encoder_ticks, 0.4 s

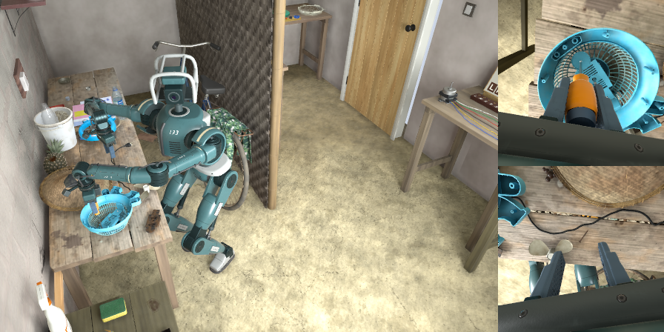R joints 96 62 -72 132 109 -105 -100, 313 -225 234, 0 0 -100, -13 -99 0, 46. L joints 96 4 -89 56 95 -94 -156, 558 7 184, 0 -1 -100, -47 -88 1, 30. Torso joints 256. Base. Camera 1021 1305 1349, -59 -52 -62, -65 76 -1
3144,2753,1232,3546,3283,848,915,46,3146,2098,1030,2686,3132,980,271,30,256,0,0,2048

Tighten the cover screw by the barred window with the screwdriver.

3145,2753,1232,3546,3284,848,915,46,3151,2090,1033,2671,3137,969,254,0,256,0,0,2048
